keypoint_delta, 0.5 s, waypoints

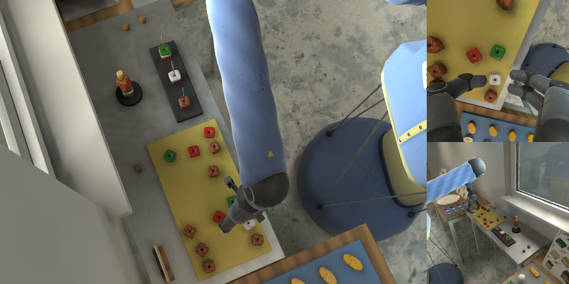R 89 1277 175, 0 100 1, 79 0 61, 40, tips 0 -32 159, 15 31 160, -15 30 160. Base. Camera 1342, 0 96 28, 100 0 0

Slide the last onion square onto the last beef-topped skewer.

R513516475500499497500499497t500501500i500500500m500500500 B500500500
